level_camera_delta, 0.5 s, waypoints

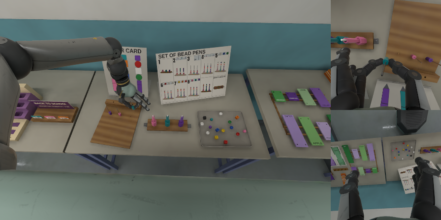R 512 226 251, 0 100 0, -100 0 4, 126, tips 0 -75 145, 23 74 147, 0 74 147, -23 74 147. L -172 637 410, 12 97 -22, -99 14 8, 8, tips 0 13 144, 23 -85 142, 0 -12 146, -23 -81 144. Base. Head 2 59. Camera 762, 0 86 52, 100 0 0

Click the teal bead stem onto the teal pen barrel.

R500500501 L594465484496428495492t500477488i500505502m500535478r500502501 B500500500
